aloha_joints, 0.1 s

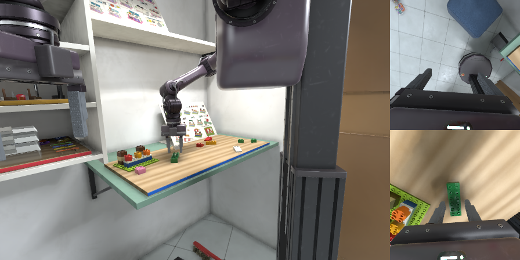R joints 75 64 -106 115 -65 -18 38, 361 -268 61, 0 0 -100, -99 -17 0, 46. L joints -9 114 5 130 -71 16 135, 347 351 259, 0 0 -100, 0 -100 0, 110. Torso joints 803. Base. Camera 100 560 308, 19 -97 -17, -98 -19 -4
[-0.153, 1.996, 0.095, 2.264, -1.240, 0.274, 2.364, 1.00, 1.315, 1.121, -1.849, 2.003, -1.141, -0.311, 0.656, 0.41, 0.803, 0.000, 0.000, 0.000]

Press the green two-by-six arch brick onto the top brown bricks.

[-0.155, 1.996, 0.097, 2.263, -1.239, 0.275, 2.364, 1.00, 1.284, 1.101, -1.858, 1.967, -1.104, -0.324, 0.634, 0.41, 0.803, 0.000, 0.000, 0.000]
